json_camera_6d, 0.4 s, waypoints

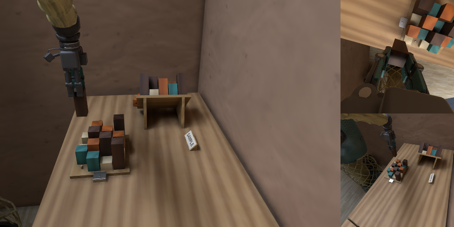R -338 -88 956, -3 87 48, 13 48 -87, 37. Base. Camera 591, 3 -88 -47
{"arm": {"position": [-0.338, -0.088, 0.956], "rotation": [0.992, -0.037, 0.124, 0.126, 0.483, -0.866], "gripper": 0.037}, "base": [0.000, 0.000, 0.000]}

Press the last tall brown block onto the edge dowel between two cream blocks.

{"arm": {"position": [-0.313, -0.066, 0.882], "rotation": [0.989, -0.048, 0.137, 0.144, 0.476, -0.868], "gripper": 0.000}, "base": [0.000, 0.000, 0.000]}
